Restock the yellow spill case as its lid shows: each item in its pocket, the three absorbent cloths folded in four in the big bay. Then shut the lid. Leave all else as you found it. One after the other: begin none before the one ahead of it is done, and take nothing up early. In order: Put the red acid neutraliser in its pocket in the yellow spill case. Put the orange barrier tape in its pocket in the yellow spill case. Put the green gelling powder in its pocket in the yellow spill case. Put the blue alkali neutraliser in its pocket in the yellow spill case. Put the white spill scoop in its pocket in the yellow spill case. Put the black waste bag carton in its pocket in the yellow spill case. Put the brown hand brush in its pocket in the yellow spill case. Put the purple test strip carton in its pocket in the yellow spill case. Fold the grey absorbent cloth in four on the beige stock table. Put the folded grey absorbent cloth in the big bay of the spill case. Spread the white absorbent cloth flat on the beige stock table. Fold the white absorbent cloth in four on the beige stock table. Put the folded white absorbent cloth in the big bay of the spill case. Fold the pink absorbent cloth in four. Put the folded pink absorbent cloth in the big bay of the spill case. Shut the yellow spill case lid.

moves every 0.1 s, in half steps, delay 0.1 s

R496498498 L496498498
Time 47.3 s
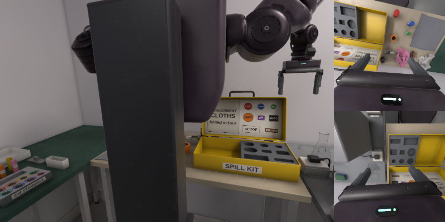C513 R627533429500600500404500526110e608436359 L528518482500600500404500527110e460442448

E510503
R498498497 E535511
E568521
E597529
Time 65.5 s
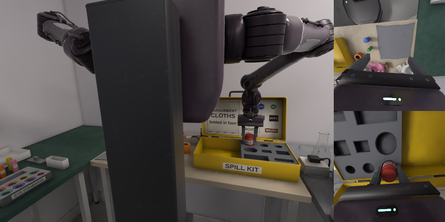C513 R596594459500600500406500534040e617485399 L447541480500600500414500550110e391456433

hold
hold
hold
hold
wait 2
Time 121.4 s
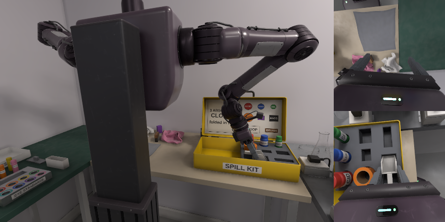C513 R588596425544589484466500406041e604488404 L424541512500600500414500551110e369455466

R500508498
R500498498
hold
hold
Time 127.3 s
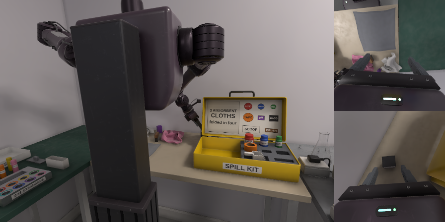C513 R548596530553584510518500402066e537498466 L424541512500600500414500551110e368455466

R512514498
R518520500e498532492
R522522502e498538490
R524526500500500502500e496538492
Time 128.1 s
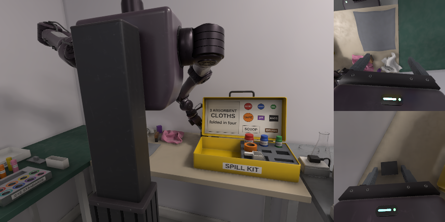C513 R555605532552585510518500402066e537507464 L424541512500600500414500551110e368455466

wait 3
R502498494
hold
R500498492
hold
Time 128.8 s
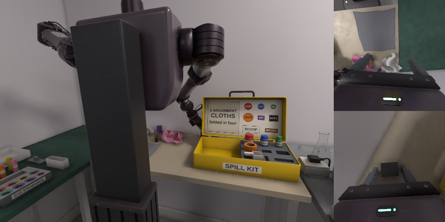C513 R555606532552585510519500402066e537508464 L424541512500600500414500551110e368455466

hold
hold
R502498496500500500492
hold
hold
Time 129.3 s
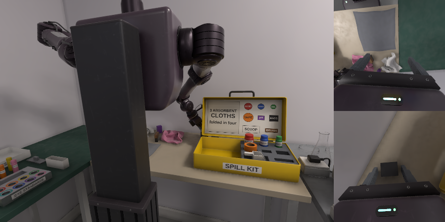C513 R555606532552585510519500402066e537508464 L424541512500600500414500551110e368455466

hold
R502496494500500500492
hold
R502498494500500500492
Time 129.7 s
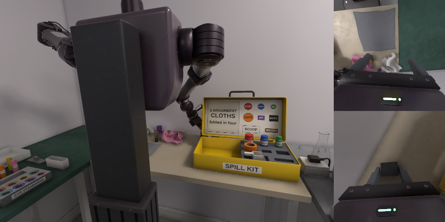C513 R555606532552585510519500402050e537508464 L424541512500600500414500551110e368455466

hold
R500498494500500500492
hold
hold
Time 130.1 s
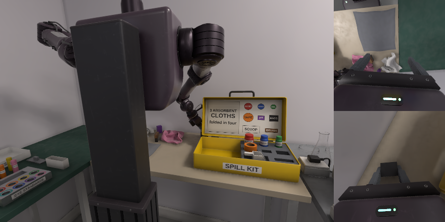C513 R555606532552585510519500402043e537508464 L424541512500600500414500551110e368455466

hold
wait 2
R482482490
R458464487
R438452481
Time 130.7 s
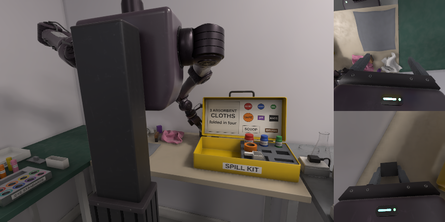C513 R552603531552585510519500402043e537507464 L424541512500600500414500551110e368455466

R424448473
R419446467
R421450461500502502500
R433458443500502504500e498456506
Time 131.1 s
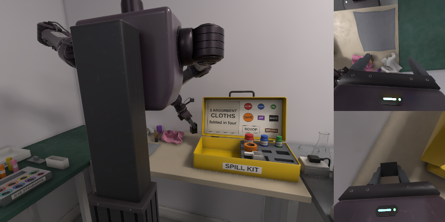C513 R535592526552585510519500402043e537499466 L424541512500600500414500551110e368455465

R451466421498500506500e512438506
R471474404498500506500e524434502
R482480398498502508500e524434498 Le504498504
R488484396496502508500e518434494
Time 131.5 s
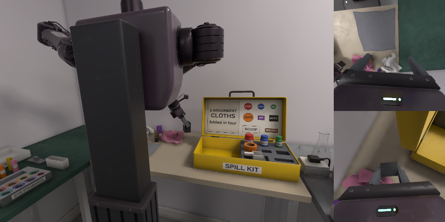C513 R524585508548587511520501402043e541487467 L424541512500600500414500551110e368455466

R492486396496502508500e516430490
R512486398496500510500e528442486
R535488403496498510500e560458477
R557492415496496512500e585472467
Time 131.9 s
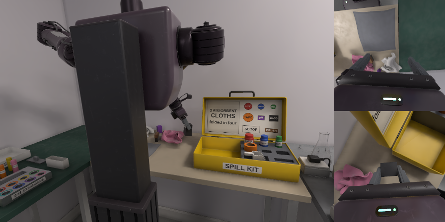C513 R525582486542590509520501402043e546472465 L424541512500600500414500551110e369455466

R573494425496494512500e597480456
R577492431496494510500e607486444
R577494431496494510500
R575494431496494510500
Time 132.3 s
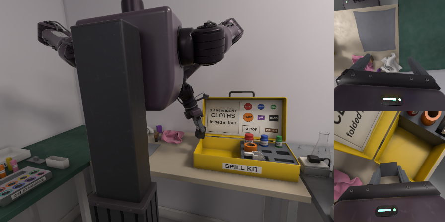C513 R541581470534594509524500403043e568467455 L424541512500600500414500551110e369455466

R573492433498494510500e610512396
R577492439498490506500e616536372
R587496443500482502500
R589498453502476500500
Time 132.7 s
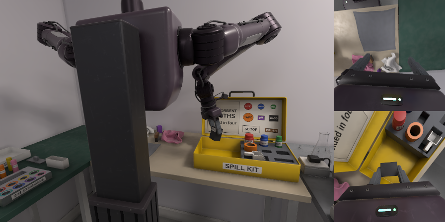C513 R558579457527596509531500405043e592470432 L424541512500600500414500551110e368456466

R583498463502472496500
R576498469502472494500
R564498475502474496500
R558500477502476496500
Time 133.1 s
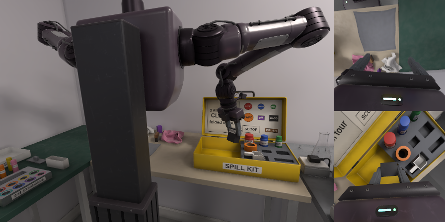C513 R576579449526595517550501414043e605478396 L424541512500600500414500551110e369455466

R562500475504476494500e466590349
R570500471504474494500e448570355
R578500467504472494500e438534379
R582498467504468494500e436520397
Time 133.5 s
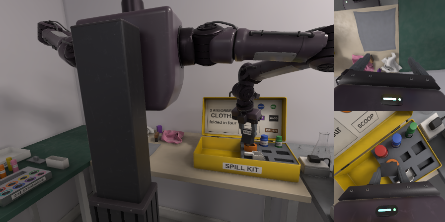C513 R591579444525594524566501425043e598496361 L424541512500600500414500551110e369455466

R580498467506466492500
R570500471510466492500
R560500475514466492500
R556500475514466490500e451506457
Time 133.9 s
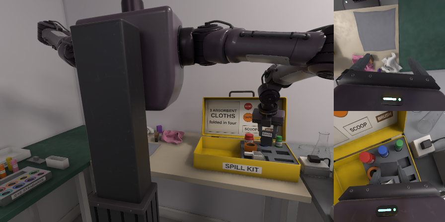C513 R608580437522591536583501444043e584499341 L424541512500600500414500551110e369455466

R554502475514470490500e462506469
R546508479512474492500e478506484
R534520483508480494500
R520532492504490498500
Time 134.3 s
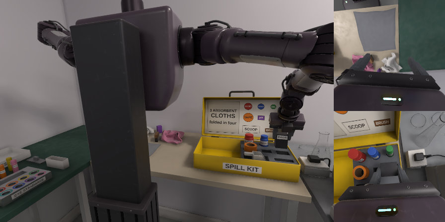C513 R619581433519585548593500463043e575500334 L424541512500600500414500551110e369455466

R508536496
R502520498
hold
hold
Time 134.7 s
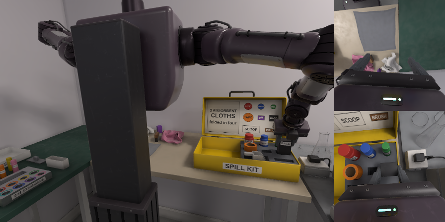C513 R621587432518585550594500466043e576501335 L424541512500600500414500551110e369455466

hold
hold
R496498502
R494498504
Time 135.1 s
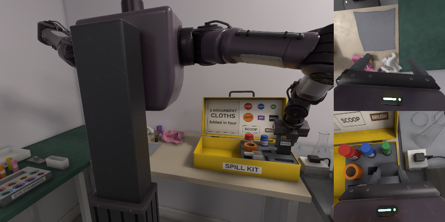C513 R621587432518585550594500466043e576501335 L424541512500600500414500551110e369455466

hold
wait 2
R500500498
R500502500
R500504500
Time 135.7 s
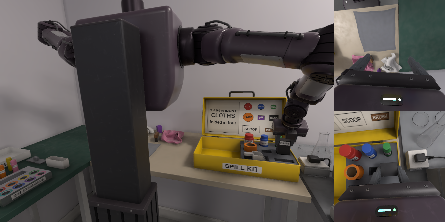C513 R621587432518585550594500466043e577501335 L424541512500600500414500551110e369455466

R500508500
R500510500
R498510498e500508502
R498508498
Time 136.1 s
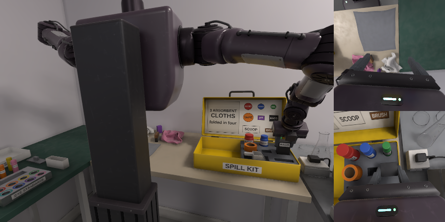C513 R621590433518585550594500466043e578501336 L424541512500600500414500551110e369455466

R498508498
R498510498
R498508500
R498508500
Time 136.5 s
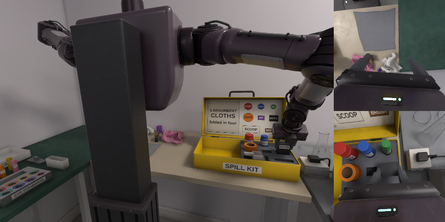C513 R621592433518585550594500466043e578502336 L424541512500600500414500551110e369455466

R498508498
R500506498
R498498498
hold
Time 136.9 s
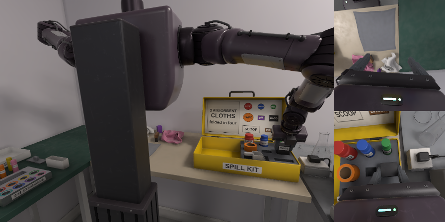C513 R621593433518585550594500466043e578502337 L424541512500600500414500551110e369455466

hold
R500498498
hold
hold
R500498498500500500513
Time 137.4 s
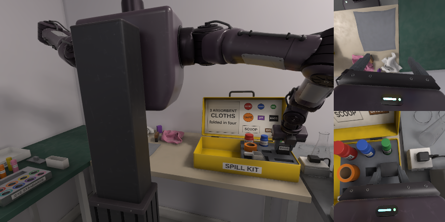C513 R621593433518585550594500466043e578502337 L424541512500600500414500551110e369455466

hold
R498498498
hold
hold
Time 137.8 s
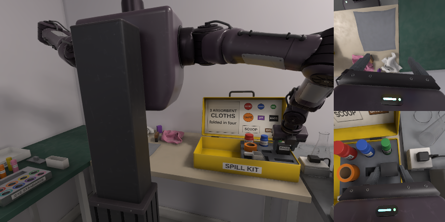C513 R621593433518585550594500466056e578502337 L424541512500600500414500551110e369455466

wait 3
R498472498
R494446498
R474438502494500502500e494488492
R450442511486500504500e510488506
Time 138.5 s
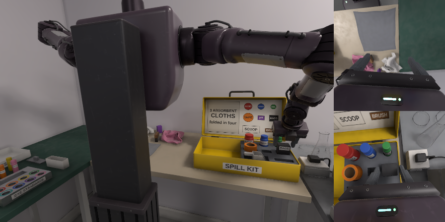C513 R621587433518585550594500466056e577500335 L424541512500600500414500551110e369455466

R426464523478500508500e536488527
R411488533472500510500e565486559
R405498537472500510500e577480581
R402500533472500510500e579478597
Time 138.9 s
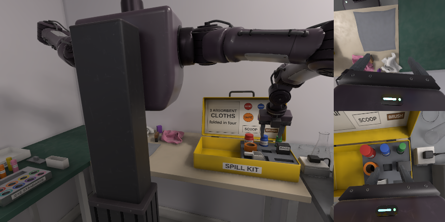C513 R606579437513592536594500466056e584497341 L424541512500600500414500551110e369455466

R404498531480500506500
R406500531488498504500
R405500533492496502500
R403502536494496502500
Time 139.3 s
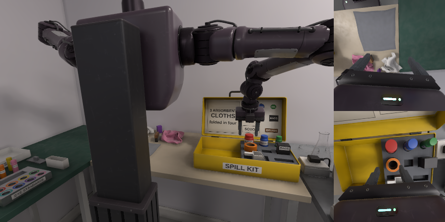C513 R585580445508597522594500466056e598492361 L424541512500600500414500551110e369455466

R405502537494496504500
R407502537494498504500
R405500537494498502500
R405500537496496502500
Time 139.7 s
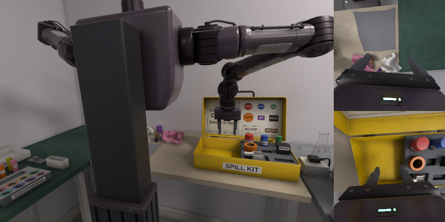C513 R564580454506598517595500469056e605485390 L424541512500600500414500551110e369455466

R409502543500496502500
R413504551504494500500
R417504557506494500500
R421504561508494500500
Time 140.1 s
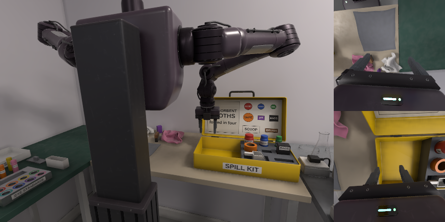C513 R543581464505599516596500472056e600483421 L424541512500600500414500551110e369455466

R423504563510494498500e437502597
R421502563510492498500
R421502561510492498500
R421504561512494498500
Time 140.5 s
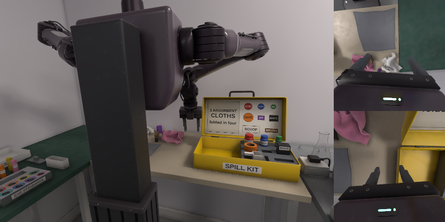C513 R525582478505597523597500477056e586484443 L424541512500600500414500551110e369455466

R423504561512494498500
R423504561510494498500
R425506563510494498500e421508547
R427510565510492500500
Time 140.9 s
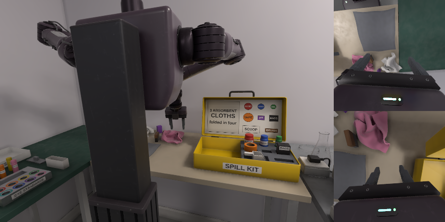C513 R507584493506595530598499481056e569487457 L424541512500600500414500551110e368455466

R433514571512492500500
R441520575512494500500
R443524577512496500500
R445524575512496498500
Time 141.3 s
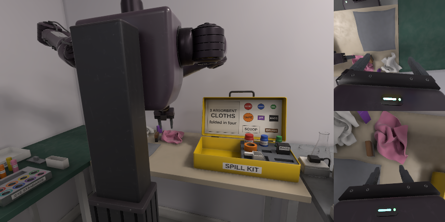C513 R491587509505592538599500486056e552491464 L424541512500600500414500551110e369455466

R449522569510494498500
R455520561510494500500
R465516549508496500500
R477510536506498500500
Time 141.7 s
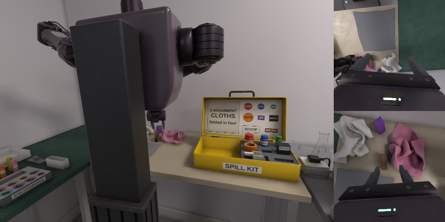C513 R479593525505589544599499490056e537496467 L424541512500600500414500551110e369455466

R490504518
hold
hold
hold
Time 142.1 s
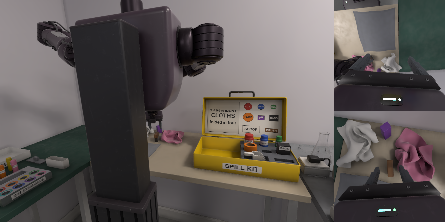C513 R475594530505588546600500491056e531498467 L424541512500600500414500551110e369455466

R502498498
R504498498
R506500496
hold
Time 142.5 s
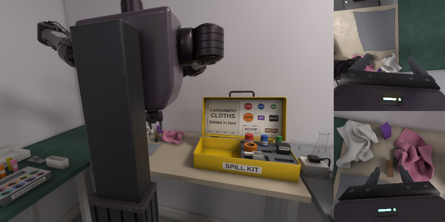C513 R476594530505588547600500491056e532498467 L424541512500600500414500551110e369455466

hold
hold
R502502500500500500492
R502506502
R502510502502502500500
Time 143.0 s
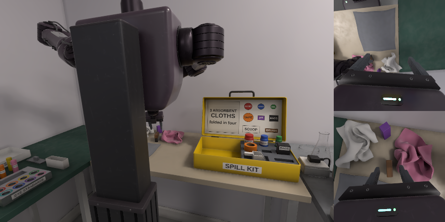C513 R476595530505588547600500491056e532498467 L424541512500600500414500551110e369455466

R502514500
R500516500
R502514500500502502492
R502514500
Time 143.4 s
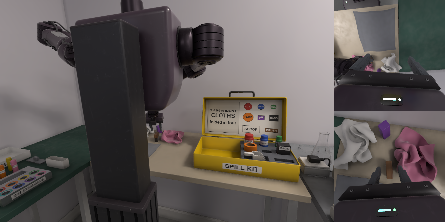C513 R476598531505588547599500490048e531500466 L424541512500600500414500551110e369455466

R502514500500500500493
R502514498
R502514496
R502514496
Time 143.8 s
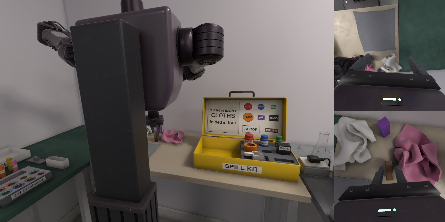C513 R476602532505588547599500489032e529503466 L424541512500600500414500551110e369455466

R502516498
R500514498
R500512496e496520494
R502508496e500520494
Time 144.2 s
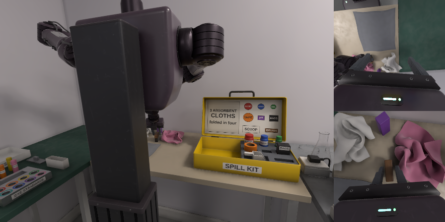C513 R476606532505588547599500489032e528505465 L424541512500600500414500551110e369455466

R504506496e498514496
R502502498e490504500
Re492502500
hold
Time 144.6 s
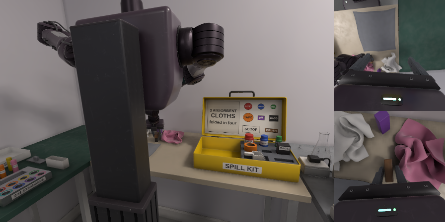C513 R476608531505588547599500489032e529507465 L424541512500600500414500551110e369455466

hold
R502498498500500500492
hold
hold
